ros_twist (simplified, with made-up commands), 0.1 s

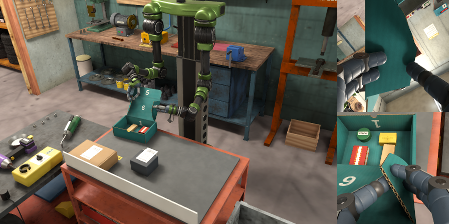R 480 -119 1015, 63 26 -73, 35 -94 -3, 0, tips 0 -5 143, 12 5 146, -12 19 148. L 460 87 998, 10 -99 -14, 77 -1 64, 28, tips 0 25 144, 12 -16 144, -12 -24 143. Base. Camera 1722 1178 1968, -67 -53 -52, -60 80 -4

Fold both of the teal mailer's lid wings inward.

right_twist: {linear: {x: 0.000, y: 0.000, z: 0.000}, angular: {x: 0.00, y: 0.00, z: 0.00}}
right_gripper: {position: 0.000}
right_thumb: {thumb_x: 0.000, thumb_y: 0.000, thumb_z: 0.000}
right_index: {index_x: 0.000, index_y: 0.000, index_z: 0.000}
right_middle: {middle_x: 0.000, middle_y: 0.000, middle_z: 0.000}
left_twist: {linear: {x: 0.000, y: 0.000, z: 0.000}, angular: {x: 0.00, y: 0.00, z: 0.00}}
left_gripper: {position: 0.005}
left_thumb: {thumb_x: 0.000, thumb_y: -0.039, thumb_z: -0.017}
left_index: {index_x: 0.000, index_y: 0.045, index_z: -0.013}
left_middle: {middle_x: 0.000, middle_y: 0.047, middle_z: -0.014}
cmd_vel: {linear: {x: 0.000, y: 0.000}, angular: {z: 0.00}}
